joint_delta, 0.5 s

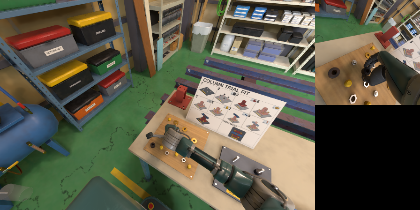R joints 46 11 -86 99 13 -74 66, 432 163 904, 0 0 -100, 91 42 0, 21, tips 15 28 124, 23 63 125, 6 64 125, -10 41 58, -21 40 52. Torso joints 840. Base. Head 32 48. Camera 121 41 1559, 57 35 -75, 52 -85 0

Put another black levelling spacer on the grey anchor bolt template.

R535667545635573508464485t501511497i499495499m500495498r500501498l500501499 B500500500
